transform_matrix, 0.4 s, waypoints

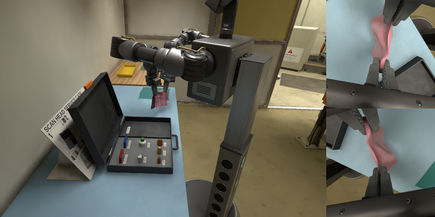R 434 -66 162, 4 17 -98, 97 -25 -1, 3. L 455 19 162, -4 -17 -98, -97 24 0, 8. Base. Camera -294 965 697, 51 -72 -47, -80 -60 3
right matrix: 0.243 0.969 0.037 0.434 0.954 -0.246 0.171 -0.066 0.175 -0.007 -0.985 0.162; gripper: 0.003
left matrix: -0.240 -0.970 -0.037 0.455 -0.955 0.243 -0.169 0.019 0.173 -0.005 -0.985 0.162; gripper: 0.008
base: 0.000 0.000 0.000

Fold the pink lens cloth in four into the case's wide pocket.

right matrix: -0.102 0.995 -0.021 0.415 0.979 0.105 0.173 -0.051 0.175 -0.003 -0.985 0.177; gripper: 0.000
left matrix: 0.101 -0.995 0.019 0.406 -0.978 -0.103 -0.179 0.036 0.180 0.000 -0.984 0.177; gripper: 0.004
